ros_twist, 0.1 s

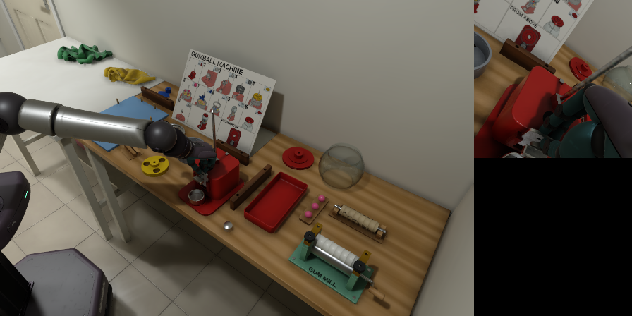R 743 -15 125, 3 2 -100, 83 56 3, 0, tips 16 39 124, 24 52 126, 6 54 125, -10 43 56, -22 42 51. Base. Camera 730 -745 823, 12 73 -67, 99 -17 0

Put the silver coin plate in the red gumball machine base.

twist: {linear: {x: 0.000, y: 0.000, z: 0.000}, angular: {x: 0.00, y: 0.00, z: 0.00}}
gripper: {position: 0.000}
thumb: {thumb_x: -0.010, thumb_y: -0.070, thumb_z: 0.031}
index: {index_x: 0.010, index_y: 0.039, index_z: 0.011}
middle: {middle_x: 0.000, middle_y: 0.030, middle_z: 0.010}
ring: {ring_x: 0.000, ring_y: 0.000, ring_z: 0.000}
little: {little_x: 0.000, little_y: 0.000, little_z: 0.000}
cmd_vel: {linear: {x: 0.000, y: 0.000}, angular: {z: 0.00}}
